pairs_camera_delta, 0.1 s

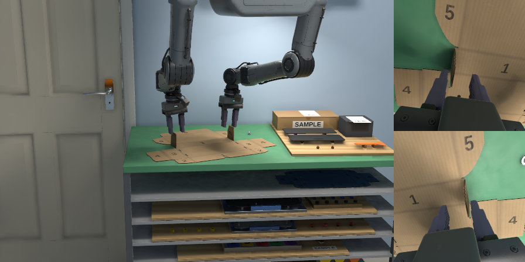R 139 -30 2143, -8 97 23, 91 -2 41, 40. L -85 -4 2047, 7 96 29, 91 -18 37, 40. Base. Camera 1442, 0 -97 -25

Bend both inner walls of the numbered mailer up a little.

R: position x=+34 y=-12 z=-5 rotation rx=-0.1 ry=+0.0 rz=-0.1 | L: position x=-22 y=-6 z=-28 rotation rx=-0.1 ry=+0.0 rz=+0.0 | base forward=+0 left=+0 turn_left=+0.0
